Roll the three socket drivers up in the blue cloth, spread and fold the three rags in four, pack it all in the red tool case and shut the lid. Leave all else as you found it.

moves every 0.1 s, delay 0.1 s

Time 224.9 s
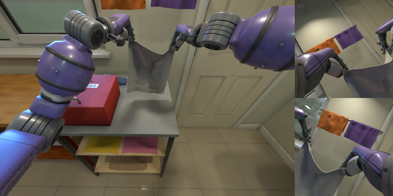C542 R524543381474580554496444582000t514539625i520550625m505548626r488547622e596521286 L480535383523571567477571433000t515456624i522448626m503454624r487453622e425568294 E500542

R504493515509509492500 L500505513500493500500
R504494514508508493500 L501504512501493500500
R503495513507507494500 L501504510501494500500
R503495511506507495500 L500503509500495500500
R502497508504506496500e490496506 L500502507500497500500
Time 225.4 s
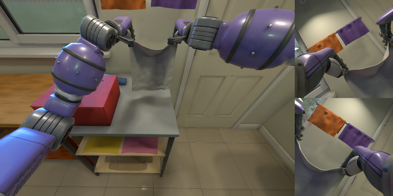C542 R528539389494573568499432573000t514539625i520550625m505547625r488547622e590522291 L480537390515571569485571431000t515456624i522448626m503454624r487453622e431569296 E500542

R500498504e494495503 L500501504500498500500
R500498502501501499500 L500500501
hold
hold
hold
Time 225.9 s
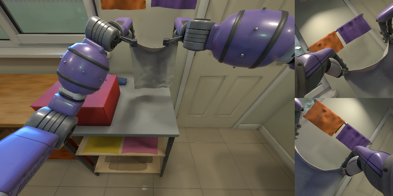C542 R528538392501571571501429571000t514539625i520550625m505547625r488547622e587521292 L479538392513571569488571430000t515456624i522448626m503454624r487453622e433568296 E500542

hold
hold
hold
hold
hold
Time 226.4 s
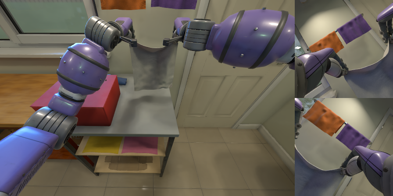C542 R528538392500571571501429571000t514539625i520550625m505547625r488547622e587521292 L479538392513571569488571430000t515456624i522448626m503454624r487453622e433568296 E500542

hold
hold
hold
hold
hold
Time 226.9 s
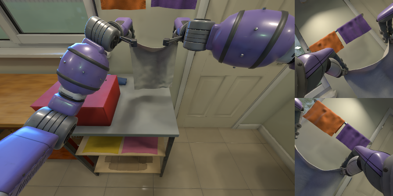C542 R528538392500571571501429571000t514539625i520550625m505547625r488547622e587521292 L479538392513571569488571430000t515456624i522448626m503454624r487453622e433568296 E500542

hold
hold
hold
hold
hold
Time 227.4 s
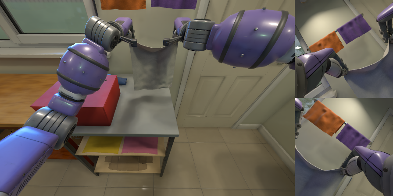C542 R528538392500571571501429571000t514539625i520550625m505547625r488547622e587521292 L479538392513571569488571430000t515456624i522448626m503454624r487453622e433568296 E500542

hold
hold
hold
hold
hold
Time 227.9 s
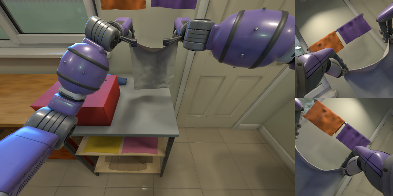C542 R528538392500571571501429571000t514539625i520550625m505547625r488547622e587521292 L479538392513571569488571430000t515456624i522448626m503454624r487453622e433568296 E500542

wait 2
B501500500
B507497500
B520492500
B534487501
R503504505 B543484501
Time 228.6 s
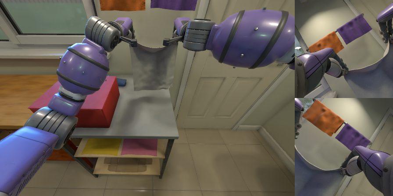C542 R528537392501570571500429570000t514539626i520550625m505547625r488547622e587521292 L480537392513570570488571431000t515456624i522448626m503454624r487453622e433568296 E500542

R502504505 B541485501
B529489501
hold
hold
hold
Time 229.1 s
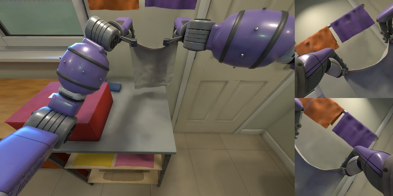C542 R528538392500571570501430571000t514539625i520550625m505547625r488547622e587521291 L479538392513571569488570430000t515456624i522448626m503454624r487453622e433568295 E500542

hold
hold
hold
hold
hold
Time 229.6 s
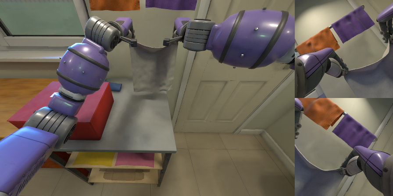C542 R528538392500571571501429571000t514539625i520550625m505547625r488547622e587521292 L479538392513571569488571430000t515456624i522448626m503454624r487453622e433568296 E500542

hold
hold
hold
hold
hold
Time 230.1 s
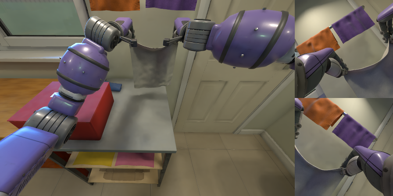C542 R528538392500571571501429571000t514539625i520550625m505547625r488547622e587521292 L479538392513571569488571430000t515456624i522448626m503454624r487453622e433568296 E500542

hold
hold
hold
hold
hold
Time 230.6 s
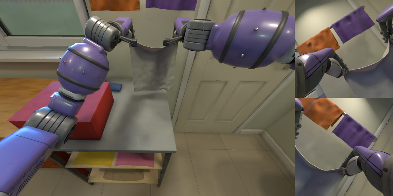C542 R528538392500571571501429571000t514539625i520550625m505547625r488547622e587521292 L479538392513571569488571430000t515456624i522448626m503454624r487453622e433568296 E500542

hold
hold
hold
hold
hold
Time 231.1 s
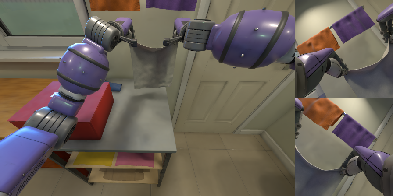C542 R528538392500571571501429571000t514539625i520550625m505547625r488547622e587521292 L479538392513571569488571430000t515456624i522448626m503454624r487453622e433568296 E500542

hold
hold
hold
hold
hold
